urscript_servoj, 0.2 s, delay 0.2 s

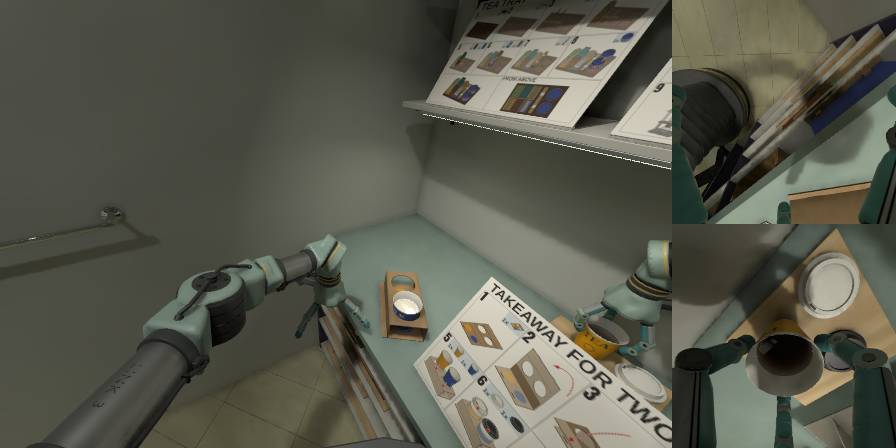R joints 80 71 -100 40 -103 89 -5, 397 -729 90, 0 0 -100, -58 81 0, 75, tips 0 -45 146, 40 23 147, -40 23 146. L joints 77 -7 -98 45 -122 91 29, 578 -60 33, 1 0 -100, 100 3 1, 142, tips 0 109 127, 93 -54 131, -95 -55 129. Torso joints 381. Base. Camera 115 -16 657, 83 -11 -54, -13 -99 0
servoj([1.3920, 1.2478, -1.7405, 0.6942, -1.7946, 1.5519, -0.0831]) # right
rq_move(120) # right
set_thumb([0.000, -0.045, 0.146]) # right
set_index([0.040, 0.023, 0.147]) # right
set_middle([-0.040, 0.023, 0.146]) # right
servoj([1.3410, -0.1198, -1.7065, 0.7919, -2.1351, 1.5805, 0.4992]) # left
rq_move(0) # left
set_thumb([0.000, 0.109, 0.127]) # left
set_index([0.093, -0.054, 0.131]) # left
set_middle([-0.095, -0.055, 0.129]) # left
set_torso([0.381])
set_base([0.000, 0.000, 0.0000])

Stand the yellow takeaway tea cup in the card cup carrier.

rq_move(151) # right
set_thumb([0.000, -0.043, 0.146]) # right
set_index([0.037, 0.021, 0.147]) # right
set_middle([-0.035, 0.020, 0.146]) # right
set_thumb([0.000, 0.109, 0.128]) # left
set_index([0.096, -0.056, 0.128]) # left
set_base([0.000, 0.000, 0.0003])
